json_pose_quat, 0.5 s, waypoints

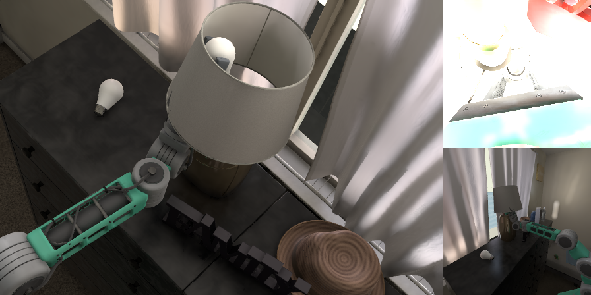R 510 -483 412, 37 -25 90, 92 24 -31, 57. Camera -161 -346 1271, 48 -15 -87, -2 -99 16
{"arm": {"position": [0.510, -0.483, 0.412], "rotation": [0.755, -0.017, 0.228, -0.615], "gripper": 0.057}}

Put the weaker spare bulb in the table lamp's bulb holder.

{"arm": {"position": [0.491, -0.498, 0.423], "rotation": [0.725, 0.073, 0.191, -0.658], "gripper": 0.052}}
